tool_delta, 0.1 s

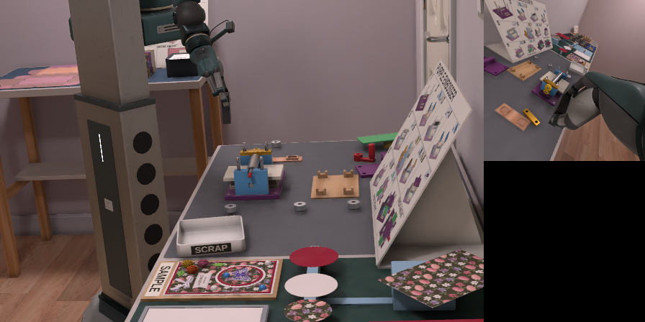R -71 429 1865, 33 94 -4, -4 -3 -100, 22, tips 15 21 124, 15 73 125, 6 44 63. Base. Camera 591, -2 30 95, 100 8 0

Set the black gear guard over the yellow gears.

R500500500500500500485t501515497i503485497m500500500 B499500501
